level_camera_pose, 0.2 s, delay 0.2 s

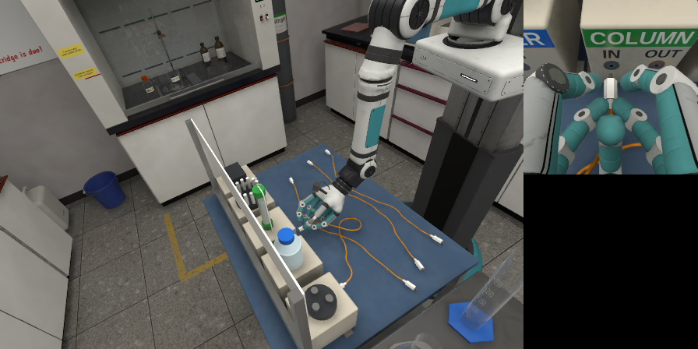R 23 716 542, -74 57 -36, 15 67 73, 23, tips 0 -28 146, 27 -9 147, 5 8 147, 12 -17 93, -9 -3 147. Base. Camera 775, -12 66 75, 98 18 0
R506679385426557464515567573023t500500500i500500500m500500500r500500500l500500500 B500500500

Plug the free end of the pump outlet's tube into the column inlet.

R504679385426557464515567573008m495495496l506504496
